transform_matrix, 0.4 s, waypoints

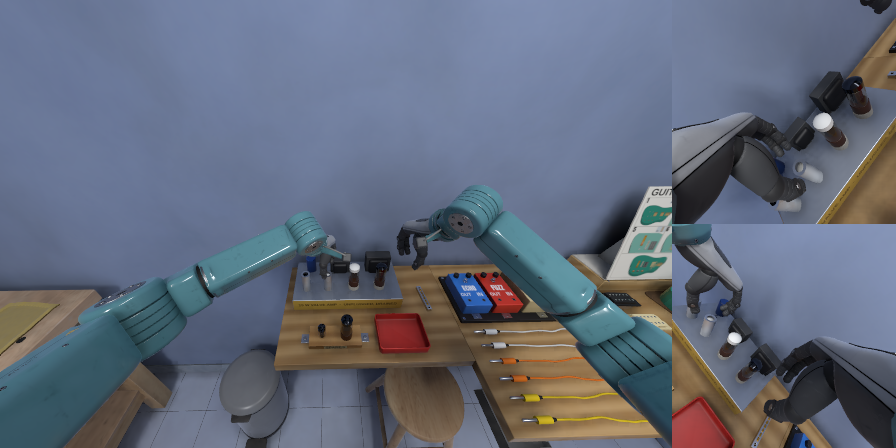R 541 -197 219, 0 0 -100, 98 21 0, 37, tips 15 21 124, 24 73 125, 6 73 125. L 589 14 143, 0 0 -100, -98 21 0, 45, tips 15 -17 124, 24 -76 125, 7 -77 125. Base. Camera 132 -2 608, 82 -2 -57, -2 -100 0
right matrix: -0.209 0.978 -0.004 0.541 0.978 0.209 0.001 -0.197 0.002 -0.004 -1.000 0.219; gripper: 0.037; thumb: 0.015 0.021 0.124; index: 0.024 0.073 0.125; middle: 0.006 0.073 0.125
left matrix: -0.207 -0.978 -0.004 0.589 -0.978 0.207 -0.001 0.014 0.002 0.004 -1.000 0.143; gripper: 0.045; thumb: 0.015 -0.017 0.124; index: 0.024 -0.076 0.125; middle: 0.007 -0.077 0.125
base: 0.000 0.000 0.000

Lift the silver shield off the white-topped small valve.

right matrix: -0.209 0.978 -0.005 0.541 0.978 0.209 0.001 -0.197 0.002 -0.004 -1.000 0.219; gripper: 0.038; thumb: 0.015 0.020 0.124
left matrix: -0.206 -0.979 0.001 0.590 -0.979 0.206 -0.004 0.014 0.004 -0.002 -1.000 0.134; thumb: 0.015 -0.016 0.124; index: 0.024 -0.077 0.125
